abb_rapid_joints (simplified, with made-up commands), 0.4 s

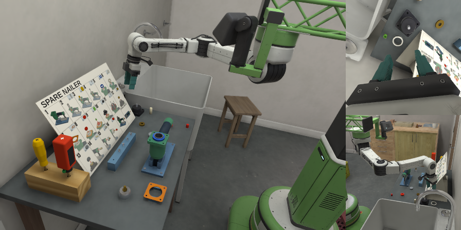R joints 48 86 -89 90 88 -81 -6, 941 -72 163, 10 13 -99, -75 66 1, 55. Torso joints 407. Base. Camera 465 900 657, 19 -83 -52, -95 -29 11
MoveAbsJ [47.7,86.2,-89.1,90.2,87.9,-81.5,-6.3], v10, fine, tool0;
g_MoveTo 54.6;
Set_torso [406.7];
Set_base [0.0,0.0,0.0];

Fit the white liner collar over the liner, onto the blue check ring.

MoveAbsJ [44.1,78.6,-93.0,80.3,82.1,-73.3,-12.0], v300, fine, tool0;
Set_base [0.2,0.2,0.0];
